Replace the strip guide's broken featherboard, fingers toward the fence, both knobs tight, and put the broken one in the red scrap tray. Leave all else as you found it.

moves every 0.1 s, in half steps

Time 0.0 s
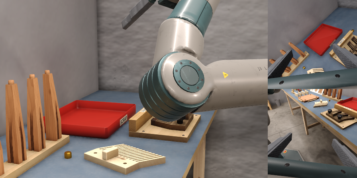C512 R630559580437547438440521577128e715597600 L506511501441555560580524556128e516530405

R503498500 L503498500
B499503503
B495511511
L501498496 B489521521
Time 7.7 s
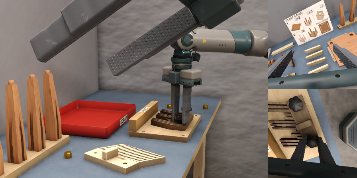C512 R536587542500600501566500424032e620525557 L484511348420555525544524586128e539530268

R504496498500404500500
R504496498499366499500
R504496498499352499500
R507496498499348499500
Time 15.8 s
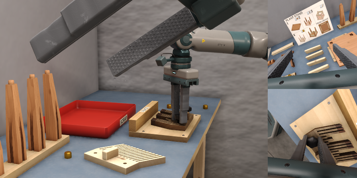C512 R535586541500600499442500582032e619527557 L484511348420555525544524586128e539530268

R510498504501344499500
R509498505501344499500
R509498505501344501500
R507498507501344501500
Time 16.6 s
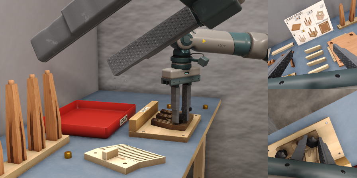C512 R536586541501600500427500432032e619528557 L484511348420555525544524586128e539530268

R503498506501348501500
R503498506500382500500
R503498506499430501512
R502498504499468501500
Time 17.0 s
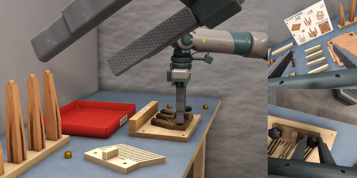C512 R537586541500600500478500402044e620528557 L484511348420555525544524586128e539530268

hold
hold
hold
hold
hold
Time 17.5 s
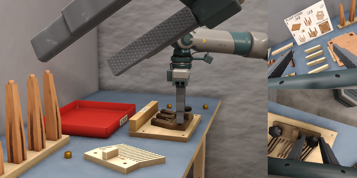C512 R536586541500600500481500402044e620528557 L484511348420555525544524586128e539530268

hold
R503500500500546500500
R503498500500594500500
R503498500500632500500
R503498500500648500500
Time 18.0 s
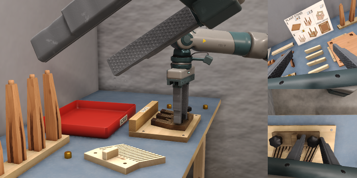C512 R536586541500600500445500416044e620528557 L484511348420555525544524586128e539530268

R503498500500652500500
R503500500500654500500
R503500500500654500500
R503500500500654500500e496496499
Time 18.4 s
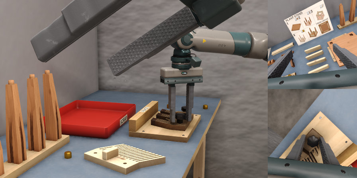C512 R536586541500600500401500486044e620528557 L484511348420555525544524586128e539530268

R503498500500654500500
R503498500500652500500
R503500500500652500500
R501498501500654500500
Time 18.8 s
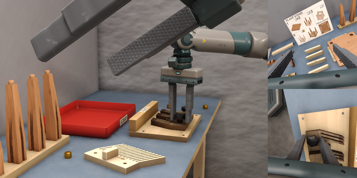C512 R537586541500600500424500565044e620527557 L484511348420555525544524586128e539530268

R501498501500654500500e499494499
R503498500500654500500
R503498500500654500500
R503496500501654501500
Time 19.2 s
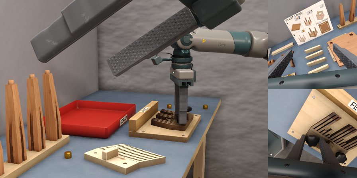C512 R536586541500600499499501600044e620527557 L484511348420555525544524586128e539530268

R501498501501654501500
R501498501500652500500
R503498500500652500500
R503498500500654500500
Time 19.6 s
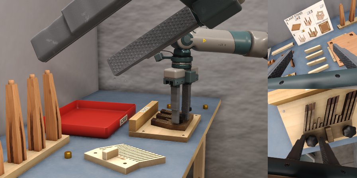C512 R536586541500600500575500566044e620527557 L484511348420555525544524586128e539530268

R503498500500654500500e499492499
R503498500500654500500
R503498500500654500500
R503500500500654500500
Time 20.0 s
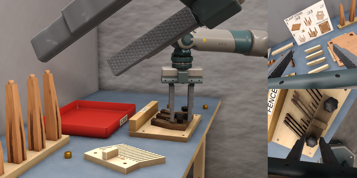C512 R536586541500600500599500487044e620526557 L484511348420555525544524586128e539530268

R501500501500650500500
R501498501500614500500
R501498501500568500460
R503498500500530500460
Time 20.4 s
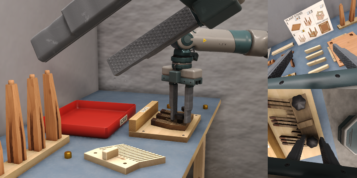C512 R536586541500600500569500428039e620526557 L484511348420555525544524586128e539530268

R503498500500510500461
hold
hold
hold
R503498500500452500500
